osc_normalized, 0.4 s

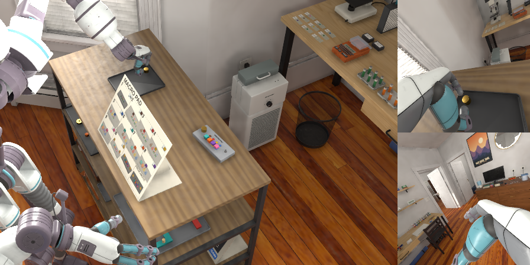R 653 -322 511, 41 70 -58, 88 -48 4, 119, tips 21 -14 152, 30 130 154, 6 130 155. L 218 774 33, 1 7 -100, -7 -99 -7, 18, tips 24 -31 133, 26 -85 135, 9 -55 93. Base. Camera 990 -926 1702, -18 63 -75, 95 30 2

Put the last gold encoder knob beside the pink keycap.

[0.000, 0.000, 0.000, 0.000, 0.000, 0.000, -1.00, 0.000, 0.000, 0.000, 0.000, 0.000, 0.000, 0.000, 0.000, 0.000, 0.009, 0.077, -0.026, 0.000, 0.000, 0.000, 0.69, 0.000, 0.000, 0.000, 0.000, 0.000, 0.000, 0.000, 0.000, 0.000, 0.000, 0.000, 0.000]
